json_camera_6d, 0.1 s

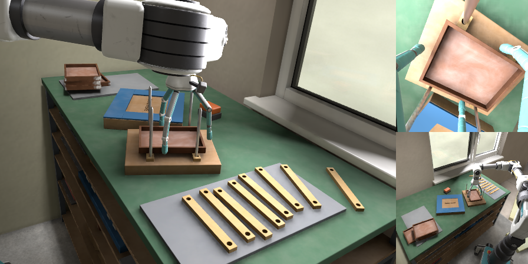R -54 12 949, -8 89 44, -99 0 -17, 162, tips 0 -87 200, 76 44 199, -76 44 200. Base. Camera 1290, 8 -89 -44
{"arm": {"position": [-0.054, 0.012, 0.949], "rotation": [0.147, 0.447, -0.883, -0.986, -0.003, -0.166], "gripper": 0.162, "thumb": [0.000, -0.087, 0.200], "index": [0.076, 0.044, 0.199], "middle": [-0.076, 0.044, 0.200]}, "base": [0.000, 0.000, 0.000]}

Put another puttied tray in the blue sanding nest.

{"arm": {"position": [-0.053, -0.005, 0.939], "rotation": [0.147, 0.447, -0.883, -0.986, -0.003, -0.166], "gripper": 0.173, "thumb": [0.000, -0.095, 0.199], "index": [0.082, 0.047, 0.199], "middle": [-0.082, 0.047, 0.200]}, "base": [0.000, 0.000, 0.000]}
